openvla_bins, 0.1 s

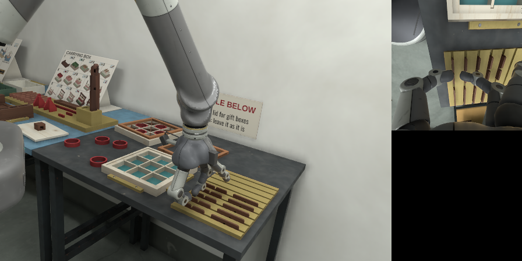R -12 172 782, -5 92 39, 60 -28 75, 12, tips 0 -18 158, 30 125 157, 0 16 160, -30 125 157. Camera 447, 11 -94 -31

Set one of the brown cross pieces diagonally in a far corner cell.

128 131 127 129 124 126 19 128 128 128 128 128 128 128 128 128 128 128 128
